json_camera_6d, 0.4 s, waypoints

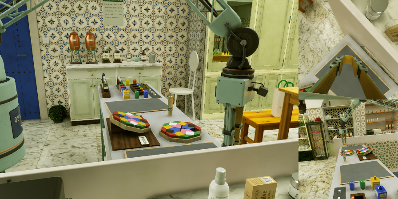R 265 161 772, 1 96 27, -62 21 -75, 34. Camera 1204, 1 -96 -27
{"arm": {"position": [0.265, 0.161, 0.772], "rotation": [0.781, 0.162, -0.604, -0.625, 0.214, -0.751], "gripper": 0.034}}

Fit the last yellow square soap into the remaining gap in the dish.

{"arm": {"position": [0.240, 0.118, 0.910], "rotation": [0.668, 0.206, -0.715, -0.744, 0.179, -0.644], "gripper": 0.000}}
